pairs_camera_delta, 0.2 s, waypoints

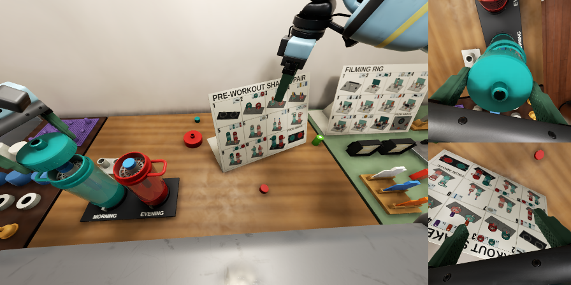R 198 -155 400, 0 63 77, -52 66 -54, 98. L -355 15 303, 0 63 78, -36 72 -59, 85. Base. Camera 517, 0 -63 -77

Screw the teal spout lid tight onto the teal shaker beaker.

R: position x=+0 y=+0 z=+1 | L: position x=+3 y=+18 z=+8 rotation rx=-0.5 ry=-2.5 rz=-3.1 grip=-10 | base forward=+0 left=+0 turn_left=+0.0
